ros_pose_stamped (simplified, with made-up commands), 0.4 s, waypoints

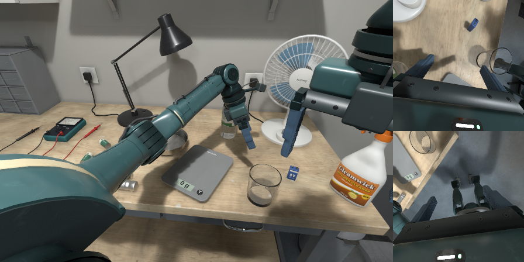R 350 43 319, 0 0 -100, 0 -100 0, 110. L 611 272 123, 13 -44 -89, -84 -53 13, 110. Camera 97 58 494, 63 54 -55, 65 -76 0
right_pose: {position: {x: 0.3499, y: 0.0430, z: 0.3194}, orientation: {x: 1.000, y: 0.000, z: 0.000, w: 0.000}}
right_gripper: {position: 0.1100}
left_pose: {position: {x: 0.6107, y: 0.2717, z: 0.1231}, orientation: {x: 0.858, y: -0.456, z: 0.167, w: 0.167}}
left_gripper: {position: 0.1100}

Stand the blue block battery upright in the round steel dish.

right_pose: {position: {x: 0.3498, y: 0.0431, z: 0.3194}, orientation: {x: 1.000, y: 0.000, z: 0.000, w: 0.000}}
left_pose: {position: {x: 0.6397, y: 0.1552, z: 0.1406}, orientation: {x: 0.778, y: -0.596, z: 0.156, w: 0.124}}
